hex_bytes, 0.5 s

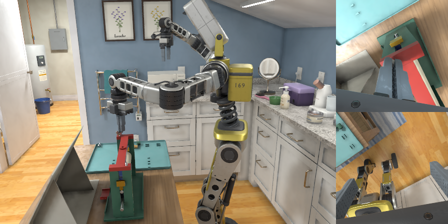R -15 153 1685, 0 100 0, 25 0 97, 110. L -211 396 1106, 0 100 0, 80 0 -59, 3. Base. Camera 635, -1 28 96, 100 2 0

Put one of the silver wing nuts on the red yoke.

8008008008008008000007FE8318028077F9C4AFFA800800800
